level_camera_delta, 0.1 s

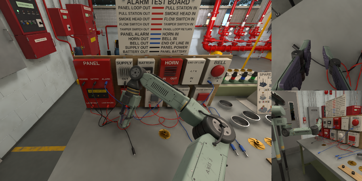R -61 424 387, -30 87 -40, -81 -1 59, 24. Base. Camera 578, 0 53 85, 100 0 0

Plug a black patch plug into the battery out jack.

R517526478506455496500 B500500500
